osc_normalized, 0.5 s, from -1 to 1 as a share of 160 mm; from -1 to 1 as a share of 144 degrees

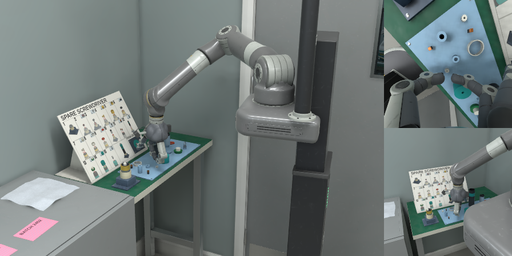R 552 -89 36, 3 -3 -100, 71 -70 5, 13, tips 0 -19 158, 30 125 157, 0 17 160, -30 124 157. Base. Camera -199 1776 899, 29 -90 -34, -95 -30 0

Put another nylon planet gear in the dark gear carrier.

[-0.001, 0.000, -0.007, 0.001, 0.001, 0.001, 0.84, 0.000, 0.000, 0.000, 0.000, 0.000, 0.000, 0.000, 0.000, 0.000, 0.000, 0.000, 0.000, 0.000, 0.000, 0.000]
